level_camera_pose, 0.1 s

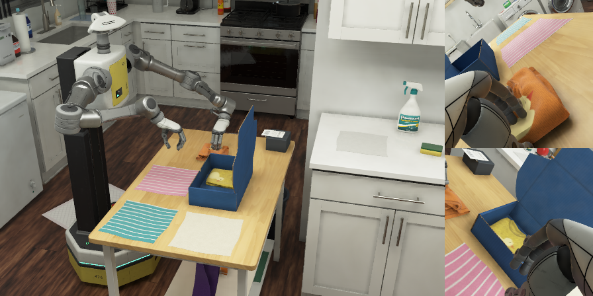R -223 1043 2094, 0 100 0, 100 0 6, 26, tips 15 29 134, 25 71 135, 7 72 135, -11 72 131. L -31 1224 2446, -4 99 -13, 29 14 95, 34, tips 15 -26 134, 25 -76 136, 6 -77 135, -11 -75 131. Base. Camera 1245, 0 45 89, 100 0 0
R444761773500600500600500506026t500500500i500500500m500500500r500500500 L492806861496599487529514595034t500500500i500500500m500500500r500500500 B500500500

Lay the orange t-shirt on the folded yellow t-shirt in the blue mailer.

L492807861496599487529514595026t501496500i500506500m500504500r500505500
